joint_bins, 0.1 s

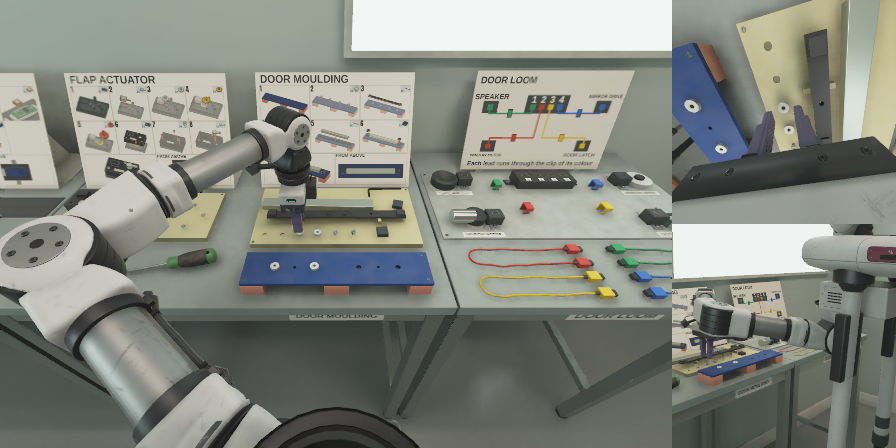R joints -60 100 88 100 80 91 50, 743 87 41, -1 0 -100, 100 0 -1, 28. Torso joints 587. Base. Head 0 44. Camera 252 0 508, 72 0 -69, 0 -100 0

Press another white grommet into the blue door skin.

128 127 130 129 130 127 128 64 128 128 128 128 128 128
